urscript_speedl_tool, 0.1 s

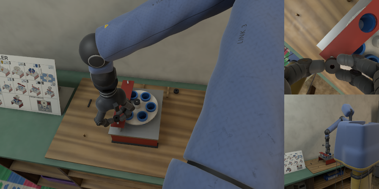R -133 706 420, 1 100 0, 84 0 54, 18, tips 0 -23 159, 15 18 160, -15 18 160. Camera 907, -3 79 61, 100 4 0

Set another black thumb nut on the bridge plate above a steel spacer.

speedl(in_tool([0.000, 0.000, 0.000, 0.00, 0.00, 0.00]), a=5)
rq_move(250)
set_thumb([0.000, 0.000, 0.000])
set_index([0.000, 0.000, 0.000])
set_middle([0.000, 0.000, 0.000])
